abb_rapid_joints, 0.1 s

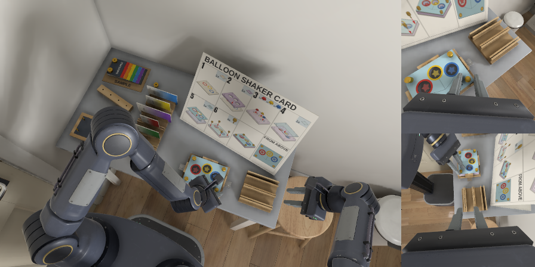R joints 42 27 19 87 -1 73 62, 435 -349 186, -4 50 -87, 100 7 -1, 27. L joints -29 62 19 114 61 -36 111, 389 -138 46, 45 -32 -84, -59 -81 -1, 27. Torso joints 533. Base. Camera 177 -126 1109, 33 11 -94, 41 -91 4
T_ROB_R: MoveAbsJ [42.2,27.1,19.2,87.4,-0.7,73.0,62.0], vmax, fine, tool0;
T_ROB_R: g_MoveTo 26.5;
T_ROB_L: MoveAbsJ [-29.1,62.2,19.3,113.9,61.1,-36.4,111.5], vmax, fine, tool0;
T_ROB_L: g_MoveTo 27.2;
Set_torso [533.0];
Set_base [0.0,0.0,0.0];

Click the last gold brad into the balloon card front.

T_ROB_R: MoveAbsJ [42.3,27.1,19.2,87.5,-0.7,72.9,62.0], vmax, fine, tool0;
T_ROB_L: MoveAbsJ [-29.2,61.8,19.3,114.0,61.8,-36.2,111.0], vmax, fine, tool0;
Set_base [-0.1,0.1,0.0];
